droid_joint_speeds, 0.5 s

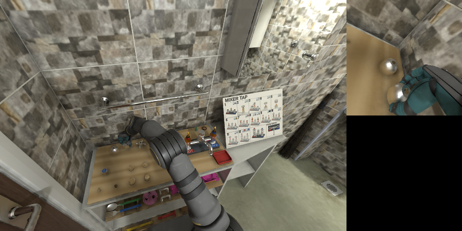R joints -24 47 -7 73 43 33 -60, 589 260 43, 0 0 -100, 64 76 0, 35, tips 13 13 105, 20 61 106, 5 61 105. Torso joints 424. Camera 23 137 667, 75 -21 -63, -27 -96 0

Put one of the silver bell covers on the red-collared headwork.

[0.28, -0.56, 0.00, 0.57, 0.03, 0.08, -0.20, 0.75, 0.000, 0.000, 0.000, 0.000, 0.000, 0.000, 0.000, 0.000, 0.000, 0.000]
